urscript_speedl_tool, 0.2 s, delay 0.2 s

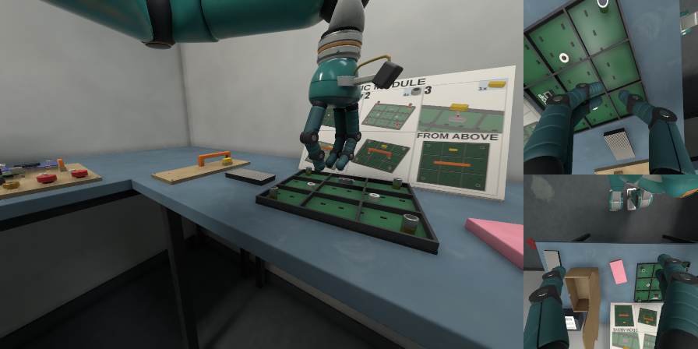R 232 -144 -9, 0 100 0, -84 0 54, 126, tips 0 -75 146, 12 74 147, -12 74 147. L 113 58 294, 1 100 0, -86 1 -51, 21, tips 0 20 145, 12 -18 147, -12 -19 147. Base. Head 33 16. Camera 940, 0 27 96, 100 0 0

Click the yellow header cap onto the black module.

speedl(in_tool([0.000, 0.000, 0.000, 0.00, 0.00, 0.00]), a=5) # right
rq_move(0) # right
set_thumb([0.000, 0.000, 0.000]) # right
set_index([0.000, 0.000, 0.000]) # right
set_middle([0.000, 0.000, 0.000]) # right
speedl(in_tool([-0.262, -0.052, -0.033, 0.02, 0.02, -1.41]), a=5) # left
rq_move(211) # left
set_thumb([0.000, 0.000, 0.000]) # left
set_index([0.000, 0.000, 0.000]) # left
set_middle([0.000, 0.000, 0.000]) # left
set_base([0.000, 0.000, 0.00])
set_head([0.00, 0.00])
